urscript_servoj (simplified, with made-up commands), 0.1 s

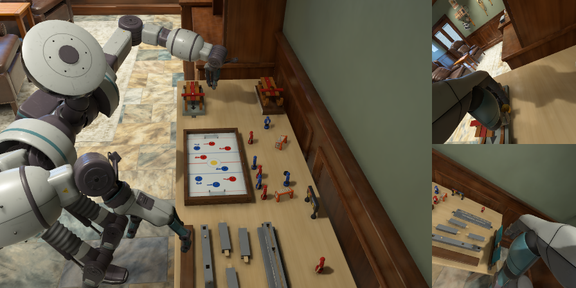R joints 55 108 -1 131 93 -67 42, 542 -399 367, 0 0 -100, 100 0 0, 119, tips 21 -14 152, 30 130 154, 6 130 155. L joints 55 100 -34 102 68 -102 129, 481 785 143, 0 0 -100, 53 -85 0, 16, tips 21 -38 153, 33 -76 155, 9 -72 154. Torso joints 361. Base. Camera 766 -932 1127, -12 77 -63, 99 16 2
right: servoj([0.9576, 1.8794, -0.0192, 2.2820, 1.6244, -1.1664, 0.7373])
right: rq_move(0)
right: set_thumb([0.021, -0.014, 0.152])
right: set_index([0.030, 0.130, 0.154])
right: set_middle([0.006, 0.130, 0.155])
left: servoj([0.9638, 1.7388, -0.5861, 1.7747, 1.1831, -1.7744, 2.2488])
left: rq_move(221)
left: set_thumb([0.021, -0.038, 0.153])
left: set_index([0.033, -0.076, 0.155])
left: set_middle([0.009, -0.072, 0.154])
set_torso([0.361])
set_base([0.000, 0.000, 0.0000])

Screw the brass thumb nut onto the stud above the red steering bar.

right: servoj([0.9557, 1.8799, -0.0178, 2.2816, 1.6242, -1.1660, 0.7374])
left: servoj([0.8926, 1.8323, -0.5800, 1.8020, 1.3006, -1.7455, 2.3438])
left: rq_move(254)
left: set_thumb([0.023, -0.051, 0.150])
left: set_index([0.032, -0.068, 0.152])
left: set_middle([0.009, -0.068, 0.152])
set_base([0.000, 0.000, -0.0004])
